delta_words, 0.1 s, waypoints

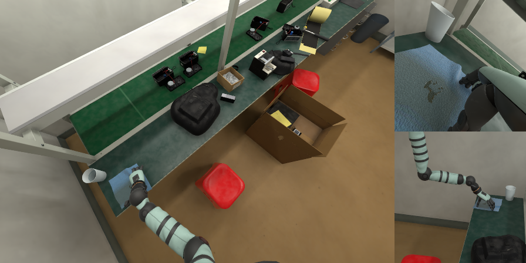R -351 859 20, -2 100 1, -64 -2 77, 96, tips 14 -10 123, 26 106 124, 5 108 125, -16 106 122, -40 102 103. Base. Camera 1622, 0 93 36, 100 0 0

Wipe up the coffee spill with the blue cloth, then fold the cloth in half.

R right 17 down 5 near 1 tipaway 0t498498499i500500500m500498501 B500501500
